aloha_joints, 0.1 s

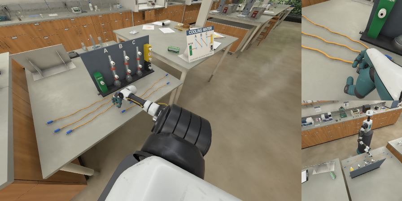R joints 11 36 80 54 -51 13, 512 -415 35, 11 44 -89, 96 -27 -1, 15, tips 17 26 107, 17 68 108, 6 44 74, -10 41 66, -22 39 60. Torso joints 371. Base. Head -64 49. Camera 36 -76 709, 27 -59 -76, -90 -44 2
[0.189, 0.627, 1.395, 0.951, -0.888, 0.222, 0.15, 0.017, 0.026, 0.107, 0.017, 0.068, 0.108, 0.006, 0.044, 0.074, -0.010, 0.041, 0.066, -0.022, 0.039, 0.060, 0.371, 0.000, 0.000, 0.000, -1.118, 0.849]

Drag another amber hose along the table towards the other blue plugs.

[0.133, 0.767, 1.357, 1.189, -0.851, 0.097, 0.16, 0.017, 0.025, 0.107, 0.017, 0.068, 0.107, 0.006, 0.044, 0.074, -0.010, 0.041, 0.066, -0.021, 0.039, 0.059, 0.371, 0.000, 0.000, 0.000, -1.117, 0.849]
